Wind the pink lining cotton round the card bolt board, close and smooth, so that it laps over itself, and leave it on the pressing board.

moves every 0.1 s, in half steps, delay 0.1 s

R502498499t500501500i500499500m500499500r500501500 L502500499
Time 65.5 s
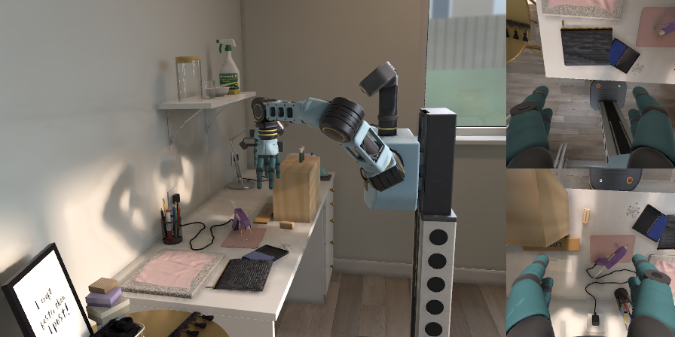C513 R504594710500600500479500402112t519434631i519566631m481566631r481434631e575552738 L507589601500600500521500598111t519566631i519434631m481434631r481566631e554535540

R501502502500496500500t500512500i500488500m500488500r500512500 L507504494500496500500
R498504507500488500500 L511510486500488500500
R491510513500476500500t500511500i500489500m500489500r500511500 L517520474500478500500
R487516520500464500500t500506500i500494500m500494500r500506500 L524532462500468500500
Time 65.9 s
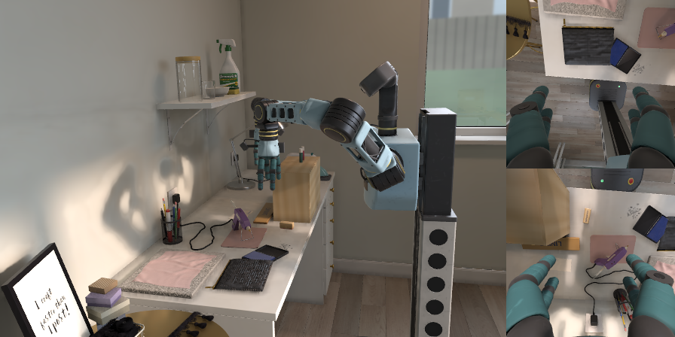C513 R504595711500600500485500401092t519446631i519554632m481554632r481446632e574553738 L509590599500600500515500599111t519566631i519434631m481434631r481566631e556536538

R484522523500458500500t500509500i500487501m500487501r500513501 L528538452500462500500
R483524526501454502500t500504500i500497500m500497500r500503500 L530542447500458500500
R484526523501452502500i500498499m500498499r500502499 L530544447500458500500
R484528523501452502500t500510500i500486500m500486500r500514500 L532544447500458500500
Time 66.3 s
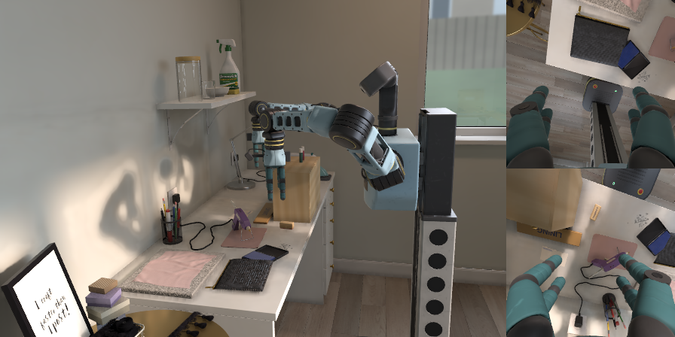C513 R500599715500600500511500401079t519452631i519548632m481548632r481452632e573556738 L513597591500600500492500600111t519566631i519434631m481434631r481566631e560540530

R486530523500452500500t500521499i500469497m500469497r500531497 L533544449500458500500
R488532522500452500500t500498499i500502499m500502499r500498499 L533544449500456500500
R489532520500452500500i500512499m500512499r500488499 L532544447498456501500
R489534520501452502500 L532544447498456499500
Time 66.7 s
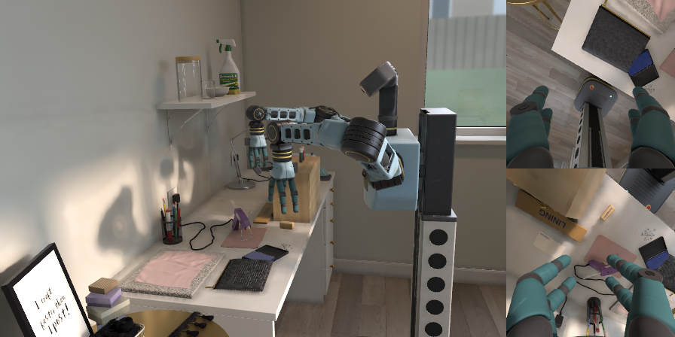C513 R498604719501600499538499407066t519457631i519539632m481539632r481461632e571559738 L518605582500600501467499595111t519566631i519434631m481434631r481566631e566548521

R491534517501452502500t500495500 L532544447498456499500e524580453
R492536517501452502500 L532544447499456498500e524600453
R492536515502452501500 L532544447500458500500e522636456
R492538515502452499500 L531544449498458501500e514674469
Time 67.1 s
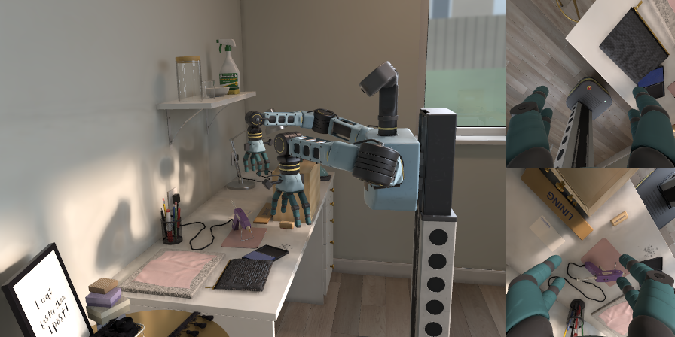C513 R496611722500600500562500422079t519452631i519548631m481548631r481452631e571562739 L523612573500600501444499583111t519566631i519434631m481434631r481566631e571565513

R493538512500450500500e493516496 L531544449498458501500e514692490
R495538512500452500500 L531546449498458499500e524672505
R496538514501452502500 L534546444498456499500e548626509
R498538513501452502500 L535546442498454499500e566580506
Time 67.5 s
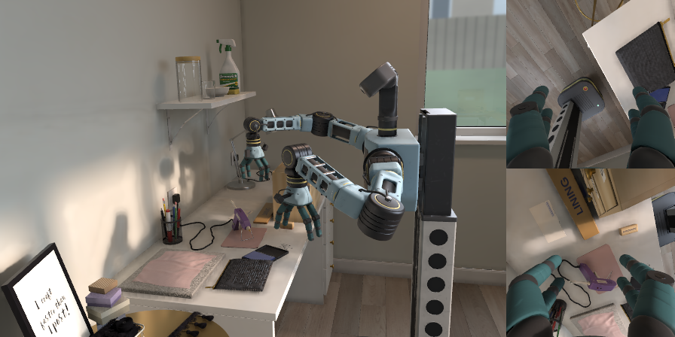C513 R494617724500600500582500442079t519452631i519548631m481548631r481452631e570564738 L528620565499600502426499568111t519566631i519434631m481434631r481566631e575596512

R499538511500452500500 L535544442498454499500e575550501
R498538509500452500500 L533544442498456499500e579534500
R498536507500458500500 L530540447496460499500e570522503
R498530507501464502500 L525532457496468499500e560508499
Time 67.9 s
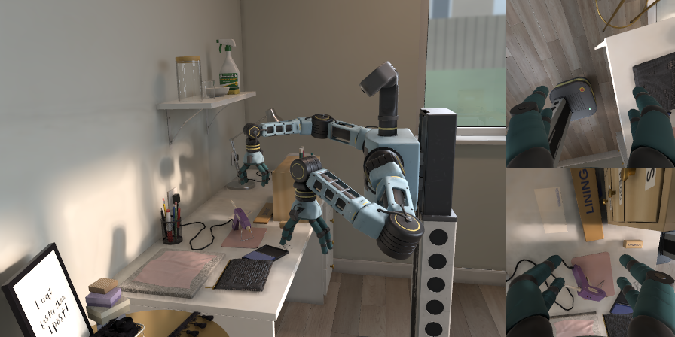C513 R494624725501600500594499467079t519452631i519548631m481548631r481452631e569567739 L533627556499600501412499547111t519566631i519434631m481434631r481566631e588605512

R499520504501476502500 L519520472498478499500e539500499
L510510485
hold
hold
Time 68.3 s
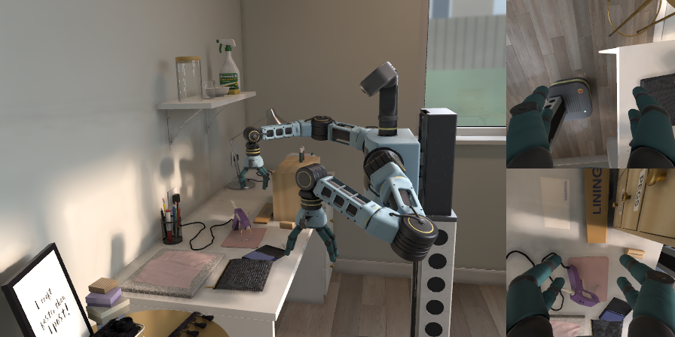C513 R493626726500600500597500477079t519452631i519548631m481548631r481452631e569569739 L535630552500600501407500538111t519566631i519434631m481434631r481566631e594605512

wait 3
R504498501 L504498501
hold
R504496501 L504498501
hold
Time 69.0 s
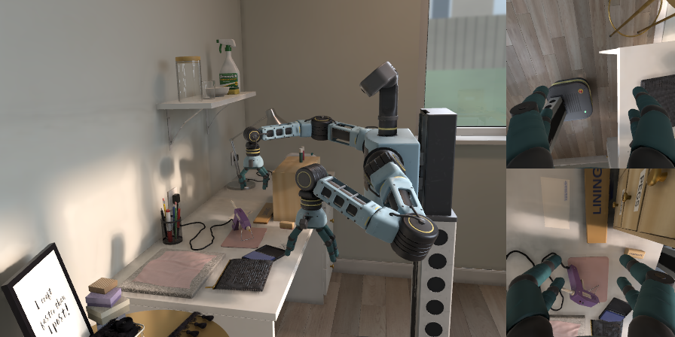C513 R493626726500600500597500477079t519452631i519548631m481548631r481452631e569569739 L535630552500600500407500538111t519566631i519434631m481434631r481566631e594605512

hold
hold
hold
L501500504
L496502509504500499500
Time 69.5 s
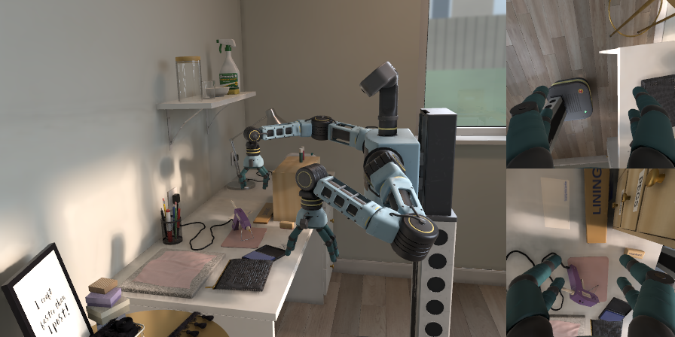C513 R494626726500600500597500477079t519452631i519548631m481548631r481452631e569568739 L535630552500600500407500538111t519566631i519434631m481434631r481566631e594605512

L491506517508500500500e485508505
L485510527512500499500e478518509
L478514538516500499500e470524513
L471518550518502499500e460526514
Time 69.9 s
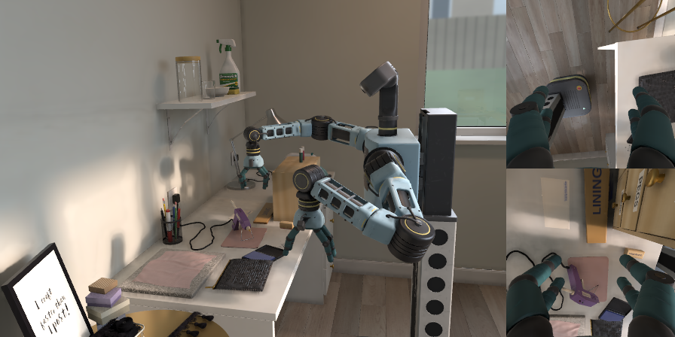C513 R494626726500600500597500477079t519452631i519548631m481548631r481452631e569568739 L533632556501600506407499538111t519566631i519434631m481434631r481566631e590607513

L466518562522504498500e453526516
R502500501 L461518572524504497500e444526521
L457518581524506497500e435526525
L456516590522508496500e427522528
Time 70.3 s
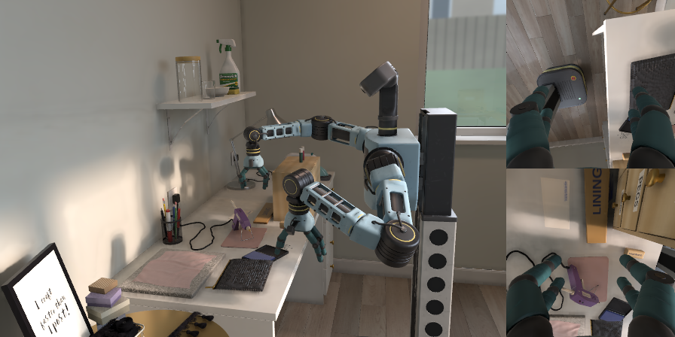C513 R494626726500600500597500477079t519452631i519548631m481548631r481452631e569568739 L526635568503598519408496540111t519566631i519434631m481434631r481566631e581611516

L455514596520508496500e420516532
L456512598515510495500e416506533
L456510598512510497500e415496535
L456510592507508496500e413484536
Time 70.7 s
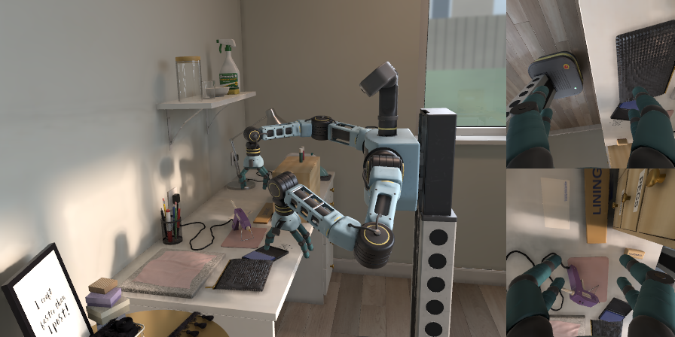C513 R494626726500600500597500477079t519452631i519548631m481548631r481452631e569568739 L518638584508596527410495544111t519566631i519434631m481434631r481566631e567613522

L458508585501508498500e416472533
L459510573496506499500e420462532
L459510558490504501500e425452528
L458510542487500504500e433444526
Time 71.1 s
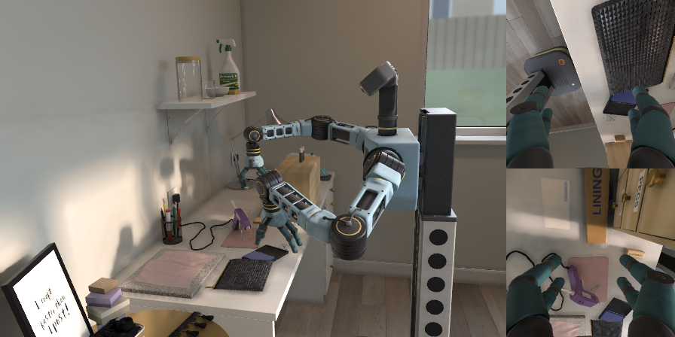C513 R494626726500600500597500477079t519452631i519548631m481548631r481452631e569568739 L511640597511596525412498548111t519566631i519434631m481434631r481566631e553607527

L455510526483496505500e442440521
L453508512481494508500e451438518
L453508497479492508500e459436516
L454504486480490510500e467438514
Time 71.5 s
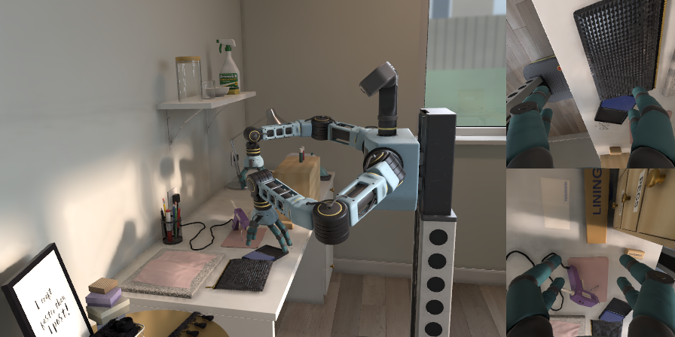C513 R494626726500600500597500477079t519452631i519548631m481548631r481452631e569568739 L503642599508599514411501546111t519566631i519434631m481434631r481566631e544597531

L456502479480488510500e472440512
L459498474482488509500e481450508
L465496473486490508500e487458506
L472496477488492508500e491468505
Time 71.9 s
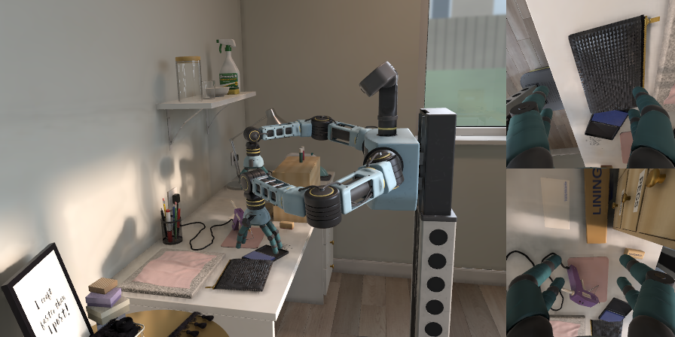C513 R494626726500600500597500477079t519452631i519548631m481548631r481452631e569568739 L496642595503600504408501540111t519566631i519434631m481434631r481566631e541588532

L480496483492494507500e492478507
L490498488e493488506
L496498495
hold
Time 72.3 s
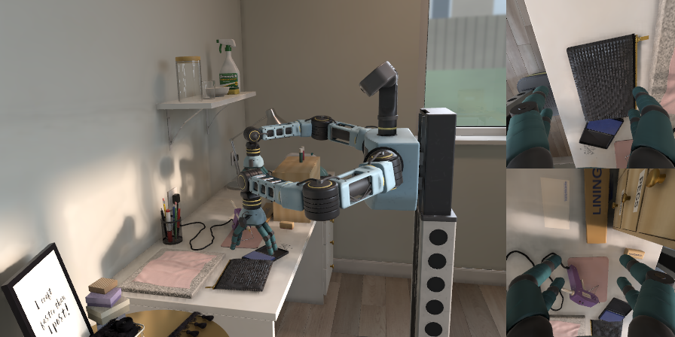C513 R494626726500600500597500477079t519452631i519548631m481548631r481452631e569568739 L493642593500600500407500538111t519566631i519434631m481434631r481566631e540585532

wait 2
R504498499
R506498500 B501500500
R507498502 B502501500
R509500504 B502501501
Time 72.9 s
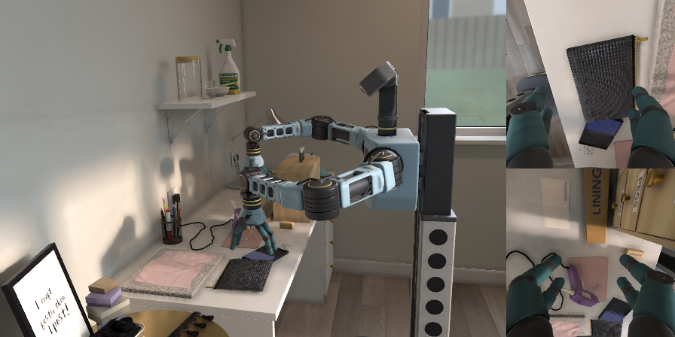C513 R494626726500600500597500477079t519452631i519548631m481548631r481452631e569568740 L493642593500600500407500538111t519566631i519434631m481434631r481566631e540585532

R511500503 B503502501
R513498502 B504502501
R516498504 B505502501
R516500506 B505502501
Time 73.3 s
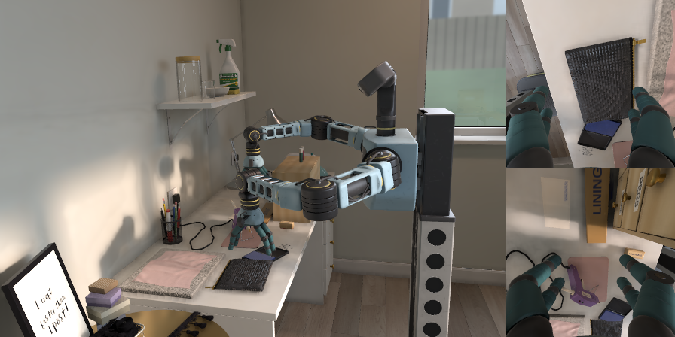C513 R493626726500600500597500477079t519452631i519548631m481548631r481452631e569568741 L491642592500600500407500537111t519566631i519434631m481434631r481566631e538585532

R519500507 B506503501
R523498508 B506504501
R524498505 B507504501
R525498507500502500500 B508504501
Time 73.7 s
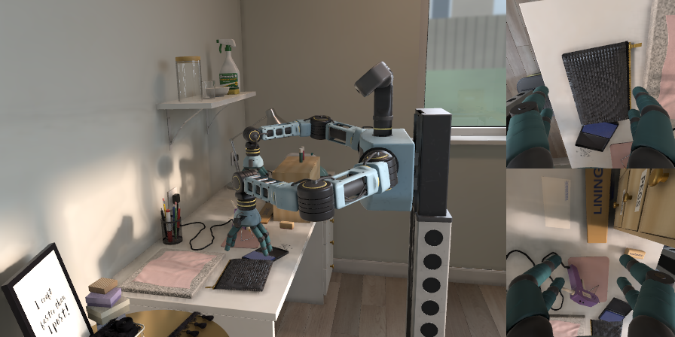C513 R493626726500600500597500478079t519452631i519548631m481548631r481452631e569568742 L488642591500600500407500537111t519566631i519434631m481434631r481566631e536585530

R528498509 B508504502
R528500511 B508504502
R532498509 B509504502
R534498511 B510505502
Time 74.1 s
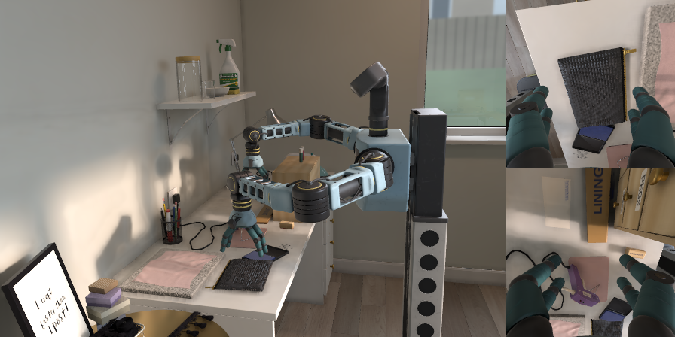C513 R493626725499600500597501477079t519452631i519548631m481548631r481452631e568568744 L484642589500600500407500537111t519566631i519434631m481434631r481566631e532585529

R534500511499502498500 B511505502
R536500510 B511505502
R537500514 B512506502
R539498513 B512506502
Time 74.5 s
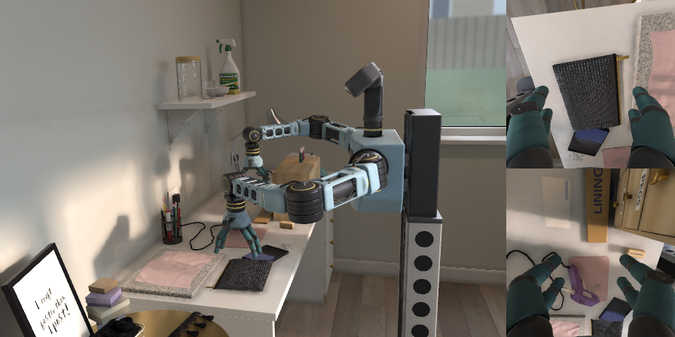C513 R493626726500600500597500477079t519452631i519548631m481548631r481452631e567568746 L479642587500600500407500536111t519566631i519434631m481434631r481566631e528585527

R541498513 B512506503
R543498512 B513506503
R544498514500502500500 B513507502
R544500516 B514507502
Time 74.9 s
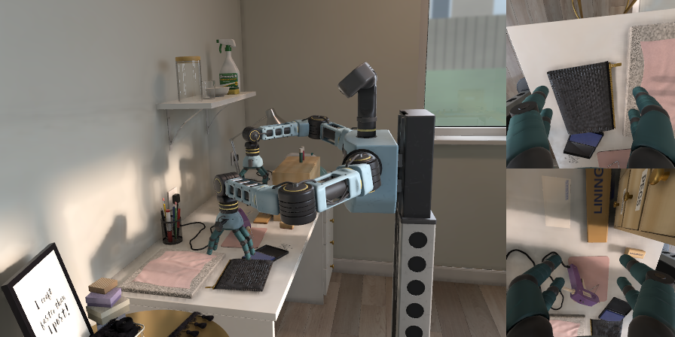C513 R493626725500600500597500478079t519452631i519548631m481548631r481452631e566569748 L474642584500600500406500535111t519566631i519434631m481434631r481566631e522585525

R546500516 B514507503
R546498516 B514507503
R548498515499502498500 B514507503
R548498515 B515507503
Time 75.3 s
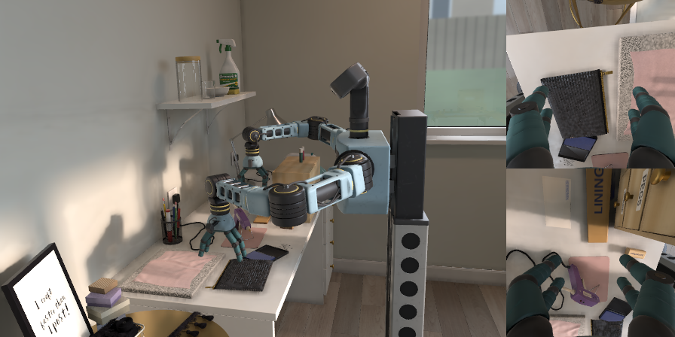C513 R493626725500600500597500478079t519452631i519548631m481548631r481452631e566570749 L467642581500600500406500534111t519566631i519434631m481434631r481566631e516585522

R549500517 B515507503
R549500517500502500500 B515508503
R551498516 B515508503
R553498516 B515508503
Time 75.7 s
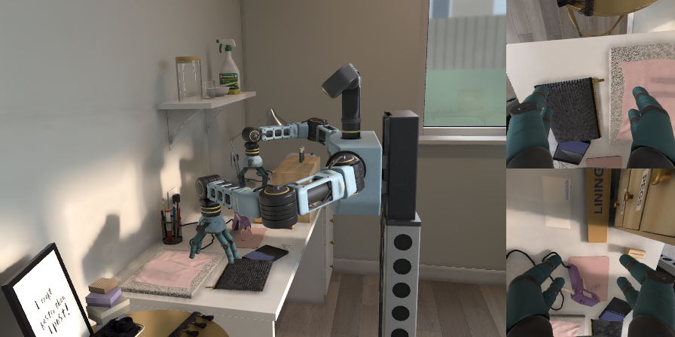C513 R493626725500600500597500477079t519452631i519548631m481548631r481452631e566572749 L460642578500600500406500534111t519566631i519434631m481434631r481566631e510585519

R551498516 B516507503
R551500516499502498500 B516507503
R551500516 B516508503
R551500516 B515508503
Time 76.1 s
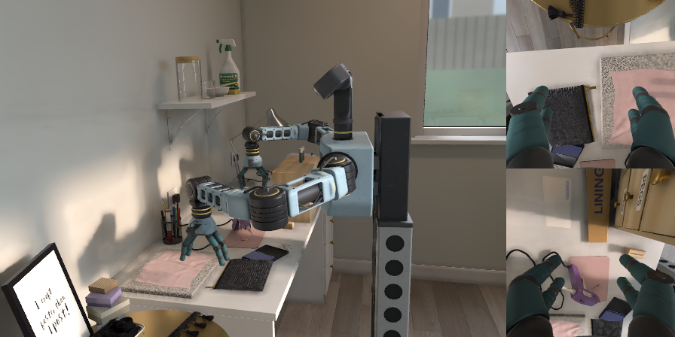C513 R493626725500600500597500478079t519452631i519548631m481548631r481452631e566575748 L453642575500600500405500533111t519566631i519434631m481434631r481566631e504585517

R553498516500502500500 B515508503
R553498516 B515508503
R551498516 B516507503
R549500517 B516507503
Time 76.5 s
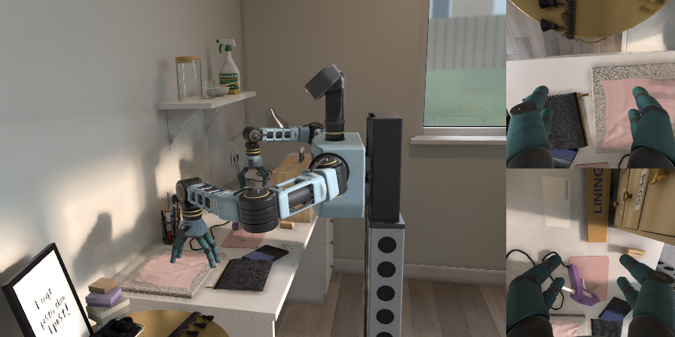C513 R493626725499600500597500478079t519452631i519548631m481548631r481452631e567578746 L447642571500600500405500532111t519566631i519434631m481434631r481566631e498585514

R549500517499502498500 B515507503
R549500517 B514508503
R550498514500502500500 B514508503
R548498515 B515507503
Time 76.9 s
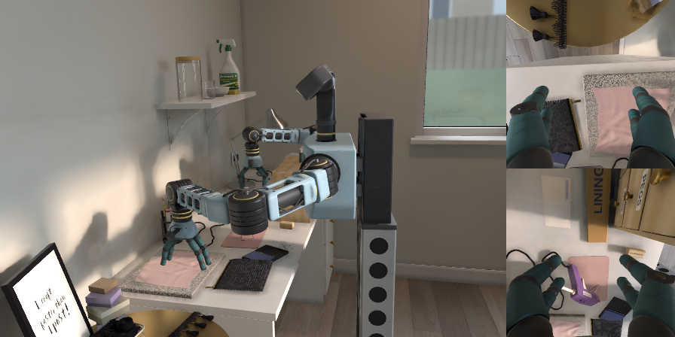C513 R493626725500600500597500478079t519452631i519548631m481548631r481452631e567581743 L440642568500600500405500531111t519566631i519434631m481434631r481566631e492585511

R546498514e545520491 B515507503
R544500516e543524490 L500500500 B514507503
R544500514499502498500 B513506502
R546498514 B513506502
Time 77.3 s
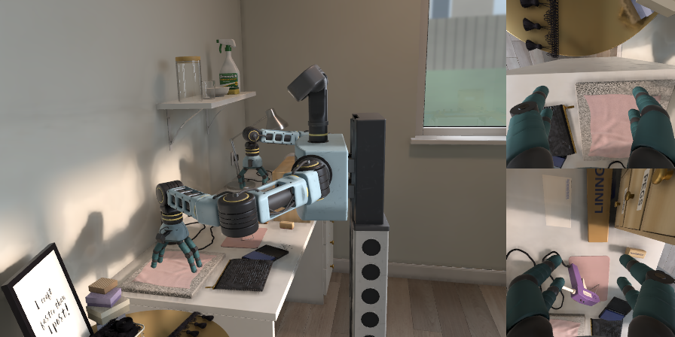C513 R493626725500600500598500478079t519452631i519548631m481548631r481452631e567584739 L434642565500600500405500530111t519566631i519434631m481434631r481566631e486585508

R544500514 B513506503
R541500513502502499500 B512506503
R539500512 B511506502
R539498512 B511506502
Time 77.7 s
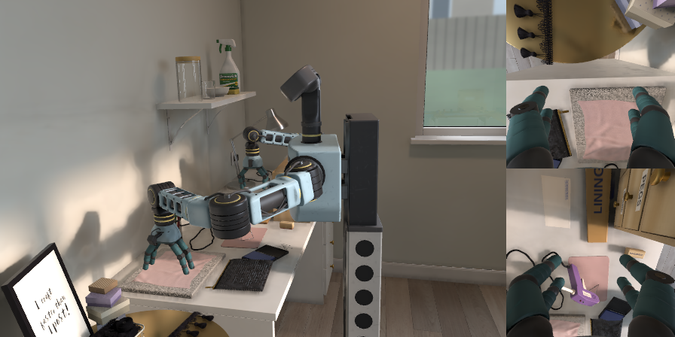C513 R493626726500600500597500478079t519452631i519548631m481548631r481452631e568587735 L429642562500600500404500529111t519566631i519434631m481434631r481566631e481585506

R537498512 B511506502
R534498511 B511505502
R532500509500502500500e529514485 B510505502
R532500509e525516484 B509504502
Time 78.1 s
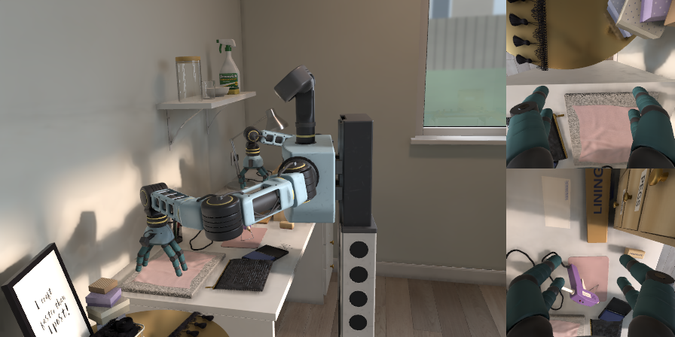C513 R493626725500600500598500478079t519452631i519548631m481548631r481452631e567589731 L424642559500600500404500529111t519566631i519434631m481434631r481566631e477585503

R531498507e523516485 B508504502
R529498508 B508504502
R526500509 B508504501
R523500508 B507503501
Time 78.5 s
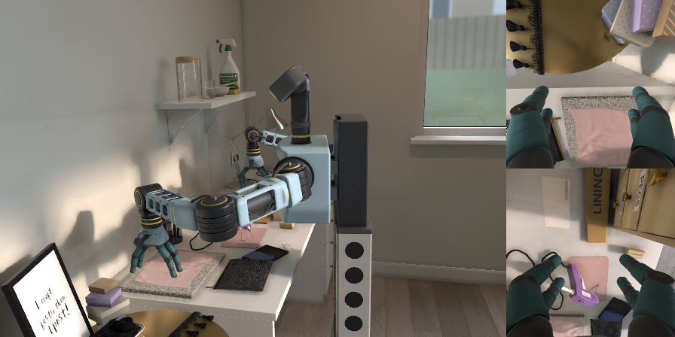C513 R493626725499600500598501478079t519452631i519548631m481548631r481452631e567592727 L421642557500600500404500528111t519566631i519434631m481434631r481566631e473585502

R521500506 B506503501
R521498506499502498500 B505503501
R520498505 B505503501
R516498504 B504502501
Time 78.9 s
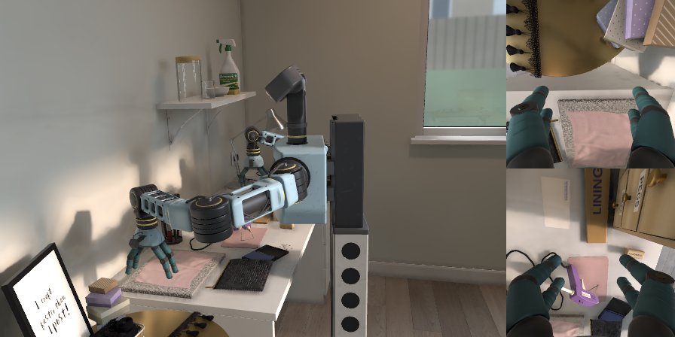C513 R494626726500600500597500477079t519452631i519548631m481548631r481452631e567593725 L418642556500600500404500528111t519566631i519434631m481434631r481566631e471585500

R513500502 B504501501
R511500503 B503501501
R509500502
R506498500 B501501500
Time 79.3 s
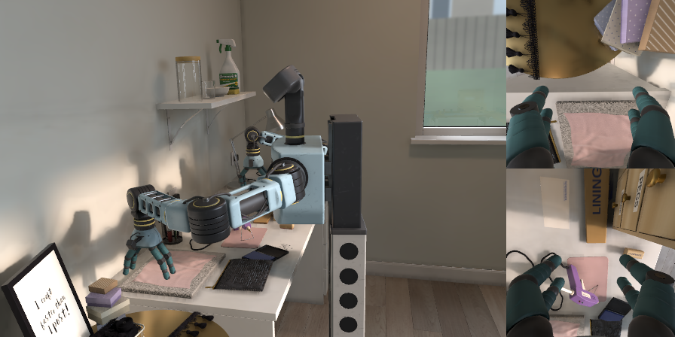C513 R494626726500600500597499477079t519452631i519548631m481548631r481452631e567593723 L417642555500600500404500528111t519566631i519434631m481434631r481566631e470585500

hold
hold
R502500499
hold
hold
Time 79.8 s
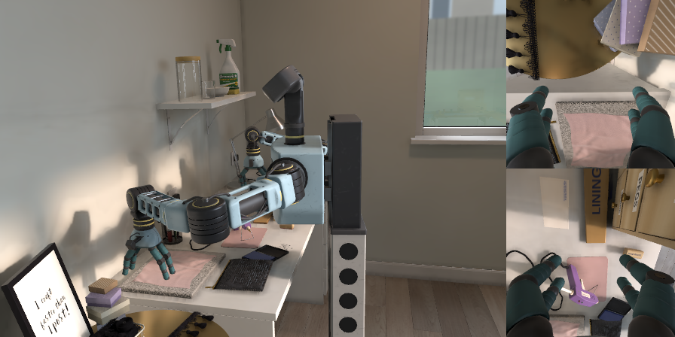C513 R494626726500600500597499478079t519452631i519548631m481548631r481452631e567593723 L417642555500600500404500528111t519566631i519434631m481434631r481566631e470585500

hold
hold
Re509470502
Re515448502
Re513432500
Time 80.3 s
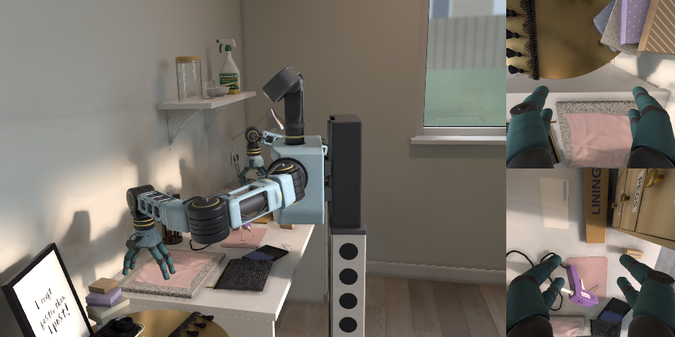C513 R494626726501600500597499477079t519452631i519548631m481548631r481452631e568589723 L417642555500600500404500528111t519566631i519434631m481434631r481566631e470585500

Re513426500
Re509422495
Re505420494
Re506424492
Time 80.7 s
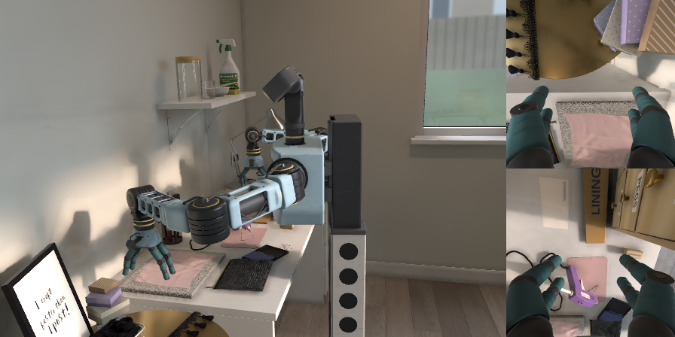C513 R494626726501600500597499478079t519452631i519548631m481548631r481452631e570577723 L417642555500600500404500528111t519566631i519434631m481434631r481566631e470585500

Re501420489
Re496420487
hold
Re496464493
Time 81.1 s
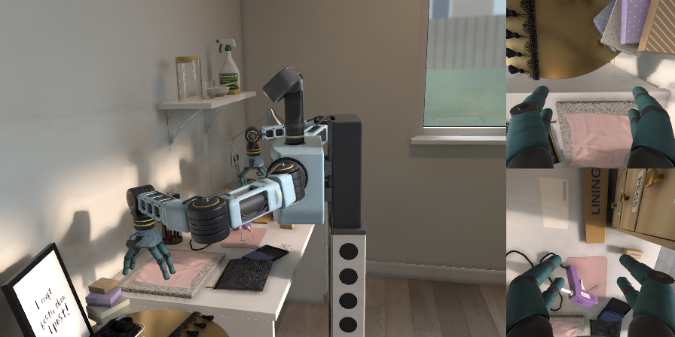C513 R494626726501600500597499478079t519452631i519548631m481548631r481452631e570564721 L417642555500600500404500528111t519566631i519434631m481434631r481566631e470585500

hold
hold
hold
hold
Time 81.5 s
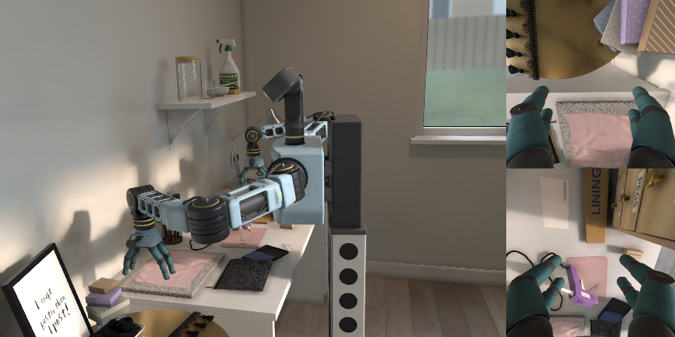C513 R494626726500600500597500478079t519452631i519548631m481548631r481452631e570562720 L417642555500600500404500528111t519566631i519434631m481434631r481566631e470585500

R506516498 Lt500494500i500506500m500506500r500494500
R508538500 Lt500488500i500512500m500512500r500488500
R512568499 Lt500488500i500512500m500512500r500488500
R515590500 Lt500489500i500511500m500511500r500489500
R516604499 Lt500489500i500511500m500511500r500489500
